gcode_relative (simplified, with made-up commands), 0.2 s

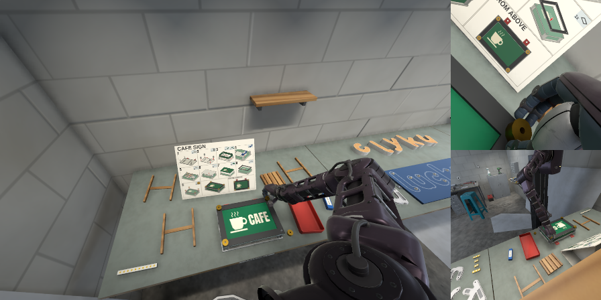R 404 -429 896, 0 0 -100, 99 -17 0, 22, tips 12 22 105, 20 56 105, 5 57 106, -8 33 50, -18 33 45. Base. Head -28 42. Camera 124 -44 1608, 66 -34 -67, -47 -89 0

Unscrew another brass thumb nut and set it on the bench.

G91 G1 X0.3 Y0.2 Z0.2 A-0.2 B-0.4 C-20.5 S26.7
M100 (thumb) 0.2 -1.7 0.2
M100 (index) 0.1 0.1 0.1
M100 (middle) -0.1 1.4 0.1
